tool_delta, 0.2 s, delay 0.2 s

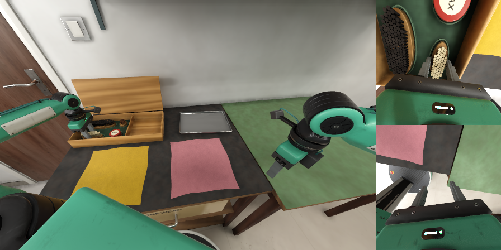R 281 360 202, 0 100 -1, 88 0 48, 60. L -515 493 469, 1 100 0, 13 0 -99, 39. Camera 523, 0 67 74, 100 0 0

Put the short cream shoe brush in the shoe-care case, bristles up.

R500500500 L499500496500500500491
